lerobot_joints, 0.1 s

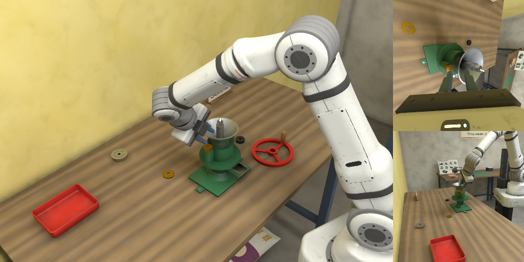R joints 55 25 104 -40 69 36, 225 -464 1020, -59 -20 -79, -74 -27 62, 28. Torso joints 481. Base. Camera 644 321 1709, -35 -72 -60, -88 46 -3
{"j1.pos": 54.9, "j2.pos": 24.7, "j3.pos": 104.2, "j4.pos": -39.5, "j5.pos": 69.0, "j6.pos": 35.9, "grip.pos": 25, "t1.pos": 481.1, "forward.pos": 0.0, "left.pos": 0.0, "turn_left.pos": 0.0}

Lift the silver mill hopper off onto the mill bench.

{"j1.pos": 55.8, "j2.pos": 25.3, "j3.pos": 105.4, "j4.pos": -40.3, "j5.pos": 67.1, "j6.pos": 36.6, "grip.pos": 25, "t1.pos": 481.1, "forward.pos": 0.1, "left.pos": 0.0, "turn_left.pos": 0.0}
